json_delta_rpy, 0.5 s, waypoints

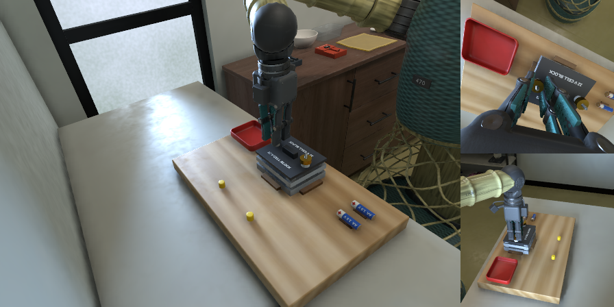R 719 71 123, 0 0 -100, -31 95 0, 20. Camera 982 591 504, -22 -77 -60, -93 35 -11

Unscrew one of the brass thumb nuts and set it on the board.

{"arm": {"position": {"x": 0.9, "y": -1.3, "z": 0.6}, "rotation": {"roll": 0.1, "pitch": 0.1, "yaw": -57.0}, "grip": 0.30}}
